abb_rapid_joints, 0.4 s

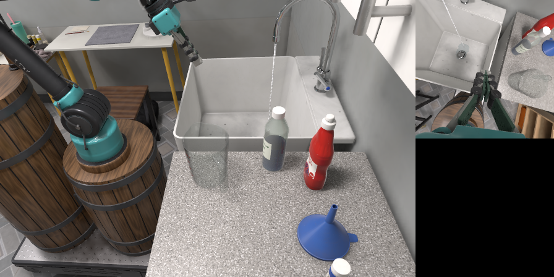R joints 1 -29 87 3 62 -7, 605 -35 576, 46 4 -89, 9 -100 1, 0. Camera 724 -779 961, -11 73 -68, 99 8 -7
MoveAbsJ [0.8,-29.2,86.5,2.8,62.5,-6.7], vmax, fine, tool0;
g_MoveTo 0.0;

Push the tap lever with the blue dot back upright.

MoveAbsJ [-4.5,-21.6,100.3,2.3,51.7,-3.7], vmax, fine, tool0;
